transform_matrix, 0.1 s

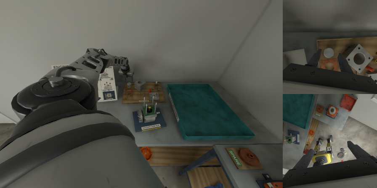R 346 -208 541, 0 0 -100, 0 -100 0, 110. L 430 704 86, 25 21 -95, 64 -77 0, 54. Base. Head 53 42. Camera 91 67 559, 45 59 -67, 80 -60 0
right matrix: 1.000 0.000 0.001 0.346 0.000 -1.000 0.000 -0.208 0.001 0.000 -1.000 0.541; gripper: 0.110
left matrix: 0.729 0.638 0.248 0.430 0.602 -0.770 0.211 0.704 0.326 -0.005 -0.945 0.086; gripper: 0.054
base: 0.000 0.000 0.000
head: 0.924 0.734

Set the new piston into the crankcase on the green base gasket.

left matrix: 0.728 0.638 0.249 0.431 0.602 -0.770 0.213 0.704 0.327 -0.005 -0.945 0.083
